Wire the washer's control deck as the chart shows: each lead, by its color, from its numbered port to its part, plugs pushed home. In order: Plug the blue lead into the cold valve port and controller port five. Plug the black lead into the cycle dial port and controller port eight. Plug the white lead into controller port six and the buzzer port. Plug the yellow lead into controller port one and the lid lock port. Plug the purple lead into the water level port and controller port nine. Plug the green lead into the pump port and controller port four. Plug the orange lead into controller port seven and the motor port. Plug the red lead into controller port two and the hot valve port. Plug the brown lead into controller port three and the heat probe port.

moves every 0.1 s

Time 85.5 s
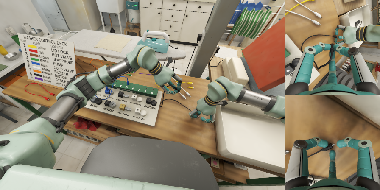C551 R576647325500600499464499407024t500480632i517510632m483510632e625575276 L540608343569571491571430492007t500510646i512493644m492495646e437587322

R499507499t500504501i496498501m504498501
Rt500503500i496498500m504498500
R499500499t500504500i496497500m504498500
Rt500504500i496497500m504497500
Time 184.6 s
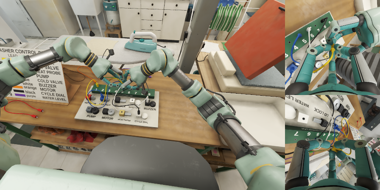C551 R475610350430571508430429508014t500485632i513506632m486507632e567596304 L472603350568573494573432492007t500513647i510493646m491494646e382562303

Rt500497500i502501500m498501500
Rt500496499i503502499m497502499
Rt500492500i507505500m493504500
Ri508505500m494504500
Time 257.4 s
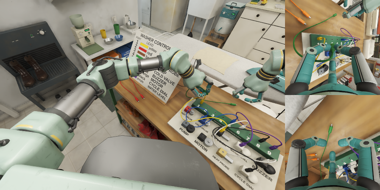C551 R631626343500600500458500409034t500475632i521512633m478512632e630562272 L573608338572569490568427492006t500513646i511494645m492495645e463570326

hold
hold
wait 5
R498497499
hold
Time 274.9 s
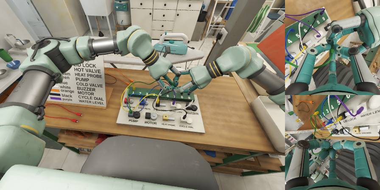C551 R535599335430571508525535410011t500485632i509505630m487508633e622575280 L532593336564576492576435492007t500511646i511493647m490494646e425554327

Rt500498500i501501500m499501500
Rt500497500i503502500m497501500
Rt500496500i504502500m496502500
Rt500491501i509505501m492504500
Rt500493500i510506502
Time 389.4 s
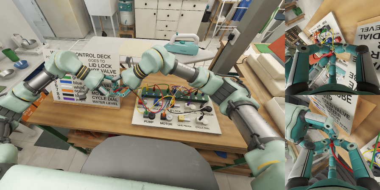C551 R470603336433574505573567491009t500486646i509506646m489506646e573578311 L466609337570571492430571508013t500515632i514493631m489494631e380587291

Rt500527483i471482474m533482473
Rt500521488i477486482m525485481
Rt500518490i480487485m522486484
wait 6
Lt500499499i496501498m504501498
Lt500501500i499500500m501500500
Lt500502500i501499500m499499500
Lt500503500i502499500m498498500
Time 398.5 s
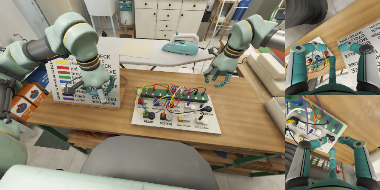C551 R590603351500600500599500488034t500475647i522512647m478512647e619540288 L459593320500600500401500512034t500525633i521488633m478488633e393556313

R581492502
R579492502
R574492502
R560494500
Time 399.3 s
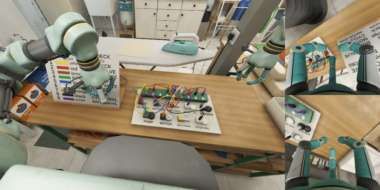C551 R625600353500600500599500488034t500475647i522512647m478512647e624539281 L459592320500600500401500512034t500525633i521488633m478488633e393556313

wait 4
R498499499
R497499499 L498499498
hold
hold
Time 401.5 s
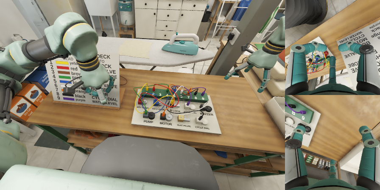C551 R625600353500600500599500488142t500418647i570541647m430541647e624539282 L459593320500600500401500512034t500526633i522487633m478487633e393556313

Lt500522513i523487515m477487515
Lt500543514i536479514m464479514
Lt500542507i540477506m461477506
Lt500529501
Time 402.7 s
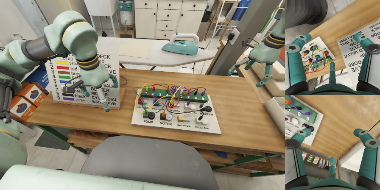C551 R620592353500600500599500488118t500432647i558533647m442534647e622535282 L459592320500600500401500512117t500567647i558467647m442467647e393556313

R467433502t500505500i491495500m509495500 Lt500496500i491505500m509505500
R467433502t500506500i490494500m510495500 Lt500495500i490506500m510506500
R473444502t500507500i489494500m510494500 Lt500493500i489506500m511506500
R480459501t500508500i490494500m510494500 Lt500492500i490506500m510506500
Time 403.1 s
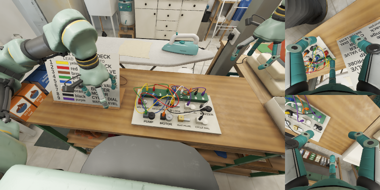C551 R611571355501600500599500488095t500440646i545526647m454527647e617523284 L459591320500600500401500512093t500559647i545474647m455474647e393555313

R489477500t500508500i490494498m510494500 Lt500492500i490506500m510506500
Rt500508500i490494493m510494495 Lt500492500i490506500m510506500
Rt500508500i490494490m510494491 Lt500492500i490506500m510506500
Rt500509500i489494489m511494487 L500499498t500492500i489506500m510506500
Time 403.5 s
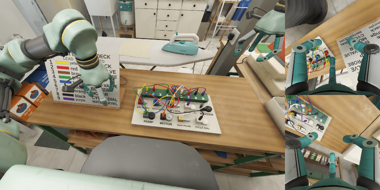C551 R609567355500600500599500488067t500450646i532518638m467519640e614520285 L459591320500600500401500512068t500549647i534481647m466481647e393555313

R500499498t500512495i490494493m510494491 Lt500488500i489506500m511506500
Rt500512491i492495496m509495495 Lt500488500i490506500m510506500
Rt500512488i498499498m503498498 Lt500488500i495503500m505503500
Rt500512491i497498499m504498499 Lt500488500i496502500m504502500
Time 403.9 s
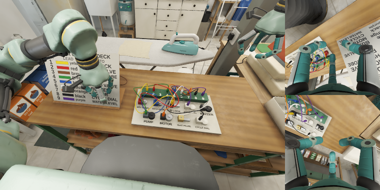C551 R609567355500600500599500488043t500467636i524514633m476514633e614520285 L459591320500600500401500512043t500534647i523487647m476486647e393555313

R500499498t500509495i498499500 Lt500494500m502501500
Rt500506498m502499500 Lt500498499i493504498m507504498
Rt500498502i494497497m506496497 Lt500496500i499500500m501501500
Rt500494502i499500500m501500500 Lt500497499i497502499m503501499
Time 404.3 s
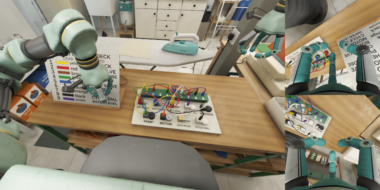C551 R609567354500600500599500488033t500471634i519511631m481511631e615520285 L459591320500600500401500512032t500528646i519489646m480489646e393555313

Rt500500499i501501501m499501501 Lt500494499i495503498m505503498
Rt500505498 Lt500500501i501500500m499500500
Lt500499501i504498501m496498501
B500500501
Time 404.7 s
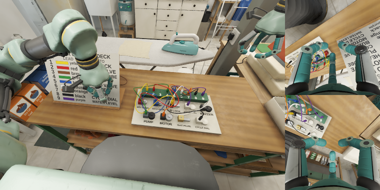C551 R609567354500600500599500488034t500475633i521513633m479513633e615520285 L459591320500600500401500512032t500526647i520489646m480489646e393555313

B500500507
B500501517
B501501529
B501501540
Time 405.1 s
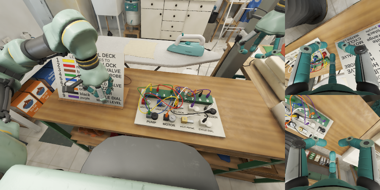C551 R609567355500600500599500488034t500475632i521513633m478513633e615520283 L459591320500600500401500512034t500525647i521488646m478488646e394555315

B501502551
B501503560
B502503568
B502502574
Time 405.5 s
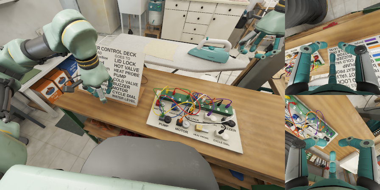C551 R609567354500600500599500488034t500475632i521513633m478513633e616520281 L459591320500600500401500512034t500525647i521488646m478488646e395555316

B501503580
B501503583
B502503585
B502503586
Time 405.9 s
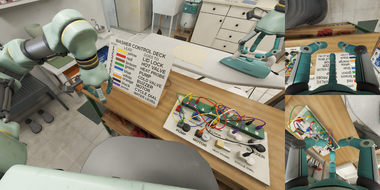C551 R609567354500600500599500488034t500475632i521513633m478513633e617520281 L459591320500600500401500512034t500525647i521488646m478488646e396555316

B502503585
B501503581
B501503576
B501503571
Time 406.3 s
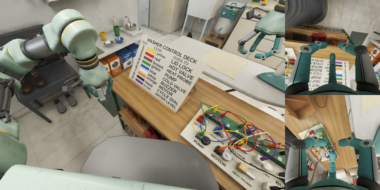C551 R609567354500600500599500488034t500475632i521513633m478513633e616520281 L459591319500600500401500512034t500525647i521488646m478488646e395555315

B502502564
B501502555
B501502544
B501501534
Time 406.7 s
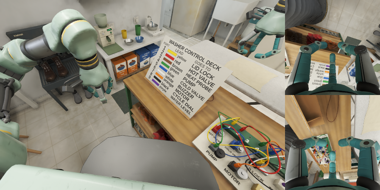C551 R609567354500600500599499488034t500475632i521513633m478513633e616520283 L459591320500600500401500512034t500525647i521488646m478488646e394555314

B501501522
B500500511
hold
hold
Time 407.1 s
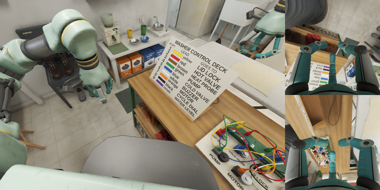C551 R609567354500600500599499488034t500475632i521513633m478513633e615520285 L459591320500600500401500512034t500525647i521488646m478488646e393555313

hold
hold
hold
hold
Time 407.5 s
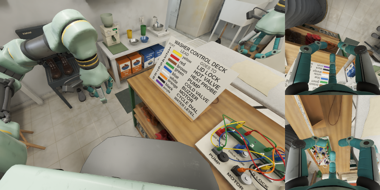C551 R609567355500600500599500488034t500475632i521513633m478513633e615520285 L459591320500600500401500512034t500525647i521488646m478488646e393555313

hold
hold
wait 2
R501508499
R504520500
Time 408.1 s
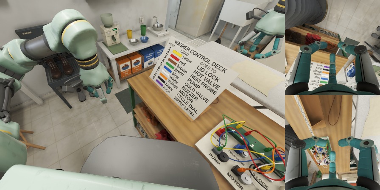C551 R609569355500600500599500488034t500475632i521513633m478513633e615520285 L459591320500600500401500512034t500525647i521488646m478488646e393555313

R508541501
R511558501
R513572502
R514578502
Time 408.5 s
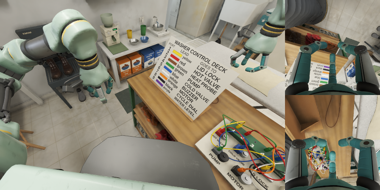C551 R613588356500600499599499488034t500475632i521513633m478513633e618530285 L459591320500600500401500512034t500525647i521488646m478488646e393555313

R515580503
R514579503
R512572502
R509562501
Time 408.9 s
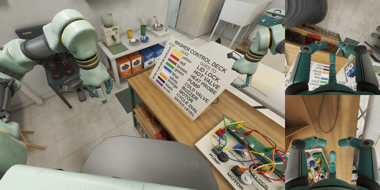C551 R618615357500600499599500488034t500475632i521513633m478513633e620545287 L459591320500600500401500512034t500525647i521488646m478488646e393555313

R506544500
R503528499
R500512499
hold
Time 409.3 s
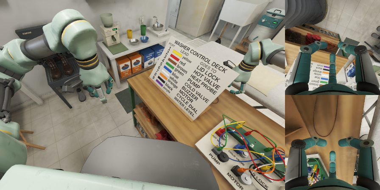C551 R619625357500600500599500488034t500475632i521513633m478513633e620552287 L459591319500600500401500512034t500525647i521488646m478488646e393555313

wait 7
R499498499
hold
hold
R499505499t500501500i499499500m501499500
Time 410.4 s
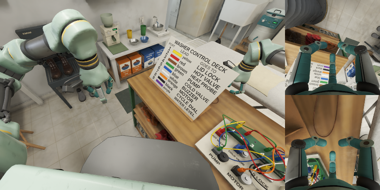C551 R619625357500600500599500488034t500475632i521513633m478513633e620552287 L459591320500600500401500512034t500525647i521488646m478488646e393555313

R498513499500501500500
R498527500500502500500
R498537500500503500500
R498542500500504500500
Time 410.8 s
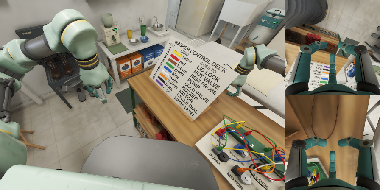C551 R619632358500600499599500486032t500476632i521512633m479512633e619556289 L459591320500600500401500512034t500525647i521488646m478488646e393555313

R498540499t500502500i498499500m502499500
R498532499501502500500t500502499i497498498m503498498
R499525499t500502500i497498500m503498500
R500516499t500504500i496498500m504498500
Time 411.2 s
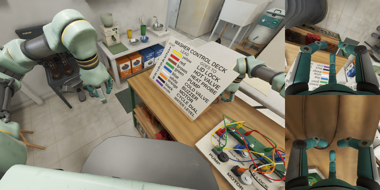C551 R618645358500600500599500484027t500478632i518510632m482510632e616564290 L459591320500600500401500512034t500525647i521488646m478488646e393555313

R500509499i496498501m504498501
R499504498t500504500i496498500m504498500
Rt500504500i496497500m504497500
Rt500504500i495497500m504497500
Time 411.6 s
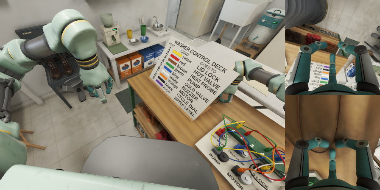C551 R618648358500600500599500484017t500483632i514508633m486508633e616566290 L459591320500600500401500512034t500525647i521488646m478488646e393555313

Rt500504500m504497500
Rt500504500i495498500m505498500
R500498499t500504500i495497500m505498500
R501498497500503500500t500504500i495497500m505498500
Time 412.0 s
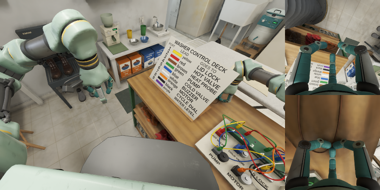C551 R618648358500600500599500484005t500488632i508505633m492505633e616566290 L459591320500600500401500512034t500525647i521488646m478488646e393555313

R503498495500506500500t500504500i495497500m504497500
R507498490500513500500t500505500i495497499m505497499
R512498484500520500500t500505500i494497499m505497499
R518498479500525500500t500501499i498499498m506497498
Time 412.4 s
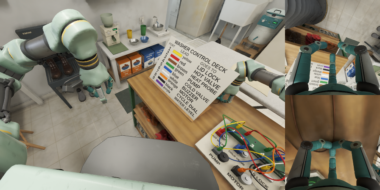C551 R621647356500600500596500472000t500490634i506503635m494504635e618565288 L459591320500600500401500512034t500525647i521488646m478488646e393555313

R521498475500527500500t500504497i494497496m505497496
R525498471500526500500t500506495i491495493m508496493
R527498468500525500500t500507495
R529498466500523500500t500507496m507496494
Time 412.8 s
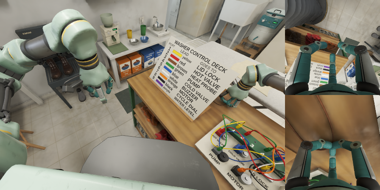C551 R628647347500600500583500444000t500490634i506503635m495503634e625565280 L459591320500600500401500512034t500525647i521488646m478488646e393555313

R529498466500520500500
R521498475500514500500
Rm507495494
hold
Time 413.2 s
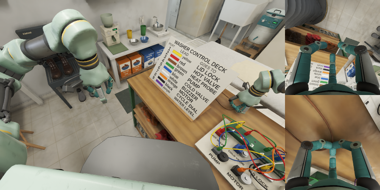C551 R636647339500600500571500430000t500491634i506503635m495503634e631564272 L459591320500600500401500512034t500525647i521488646m478488646e393555314

hold
hold
hold
R509498486500505500500
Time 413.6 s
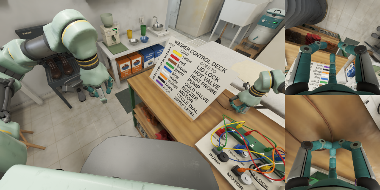C551 R636647338500600500571500429000t500491634i506503635m495503634e631564272 L459591320500600500401500512034t500525647i521488646m478488646e393555313

R520498473500509500500
R530498460500511500500
R532498455
R532498453500504500500
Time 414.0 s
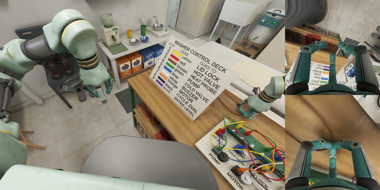C551 R644647328500600500563500423000t500491634i506503635m495503634e636563262 L459591320500600500401500512034t500525647i521488646m478488646e393555313

R531498451
R531498451
R531499450
R532499450
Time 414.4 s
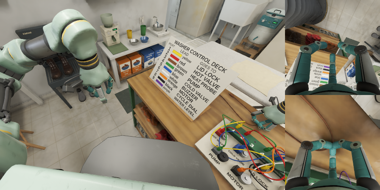C551 R655647312500600500562500422000t500491634i506503635m495503634e641561248 L459591320500600500401500512034t500525647i521488646m478488646e393555313

R532498450
R532498449
R532498449
R531498450
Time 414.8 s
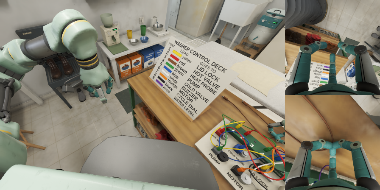C551 R666647295500600500563500422000t500491634i506503635m495504634e643559235 L459591320500600500401500512034t500525647i521488646m478488646e393555314

R531498450
R531498450
R532498450
R531498452
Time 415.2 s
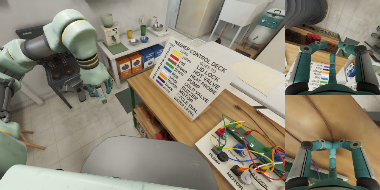C551 R677647279500600500563500422000t500491634i506503635m495504634e644557225 L459591320500600500401500512034t500525647i521488646m478488646e392555314

R529498455
R522499463
R516498473
R508498485
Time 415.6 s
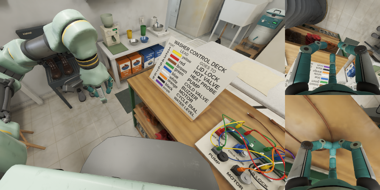C551 R686647266500600500563500422000t500491634i506503635m495504634e644555220 L459591320500600500401500512034t500525647i521488646m478488646e392555314

R503498493
hold
hold
hold
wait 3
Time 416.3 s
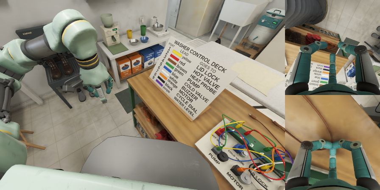C551 R687647264500600500563500422000t500491634i506503635m495504634e644555219 L459591320500600500401500512034t500525647i521488646m478488646e392555314

hold
R499498500
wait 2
R499498498501497500500
R498498496501494500500
R498498491500488500500
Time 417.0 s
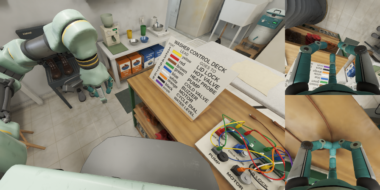C551 R687647264500600500566500425000t500491634i506503635m495504634e643555219 L459591320500600500401500512034t500525647i521488646m478488646e392555314

R498498487500483500500
R499498483500480500500
R501498481500480500500
R503499479500483500500
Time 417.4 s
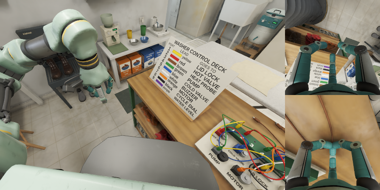C551 R687647259500600500581500441000t500491634i506503635m495504634e643554215 L459591320500600500401500512034t500525647i521488646m478488646e392555314

R505499478500486500500
R505499481500491500500
R503498485500494500500
hold
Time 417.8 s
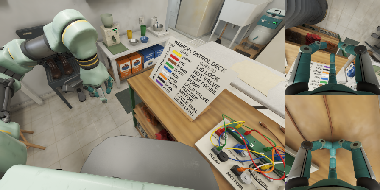C551 R689647253500600500587500450000t500491634i506503635m495504634e643553213 L459591320500600500401500512034t500525647i521488646m478488646e392555314

R501498495
hold
hold
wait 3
R499498495
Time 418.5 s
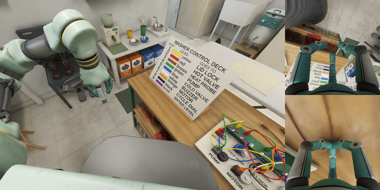C551 R689647252500600500587500451000t500491634i506503635m495504634e643553212 L459591320500600500401500512034t500525647i521488646m478488646e392555314

R500498489500502500500
R502498478500504500500
R504498470500506500500e498497485
R505499463500507499500e497497482
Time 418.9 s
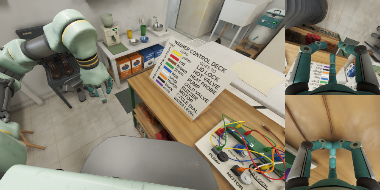C551 R690647247500600500585500447000t500491634i506503635m495504634e642551209 L459591320500600500401500512034t500525647i521488646m478488646e392555314

R506498461500507500500t500506496
R505498464500507500500t500501497i497498495m502498496
R504498470500506500500t500492498i507504497m492504498
R502499480t500486499i514508498m485508499
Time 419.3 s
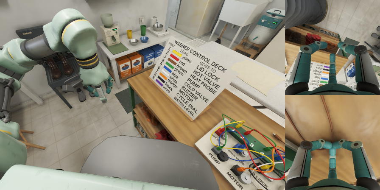C551 R692647235500600500581500441001t500489632i507504633m494504632e641550204 L459591320500600500401500512034t500525647i521488646m478488646e392555314

R501498488t500487500i514509500m485508500
Ri509506501
hold
hold
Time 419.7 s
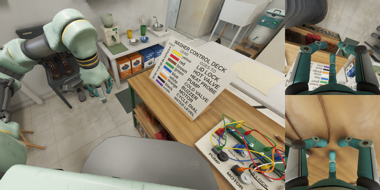C551 R692647232500600500580500440031t500476632i520512633m479511632e641550203 L459591320500600500401500512034t500525647i521488646m478488646e392555314

R499496499t500499500i501501500m499501500
R499489499
R499481500
R498470505
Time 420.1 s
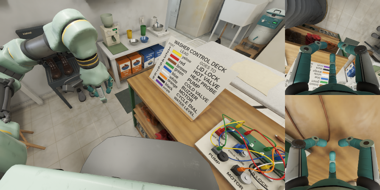C551 R692643232500600500580500440033t500475632i521513633m479512632e640548202 L459591320500600500401500512034t500525647i521488646m478488646e392555314

R497461512
R496454525
R495449536e500492503
R495448544
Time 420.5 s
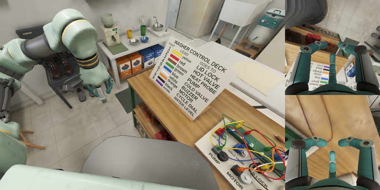C551 R691629241500600500580500440033t500475632i521513633m479512632e640544200 L459591320500600500401500512034t500525647i521488646m478488646e393555314

R495450546
R495460539
R496471528
R497483516
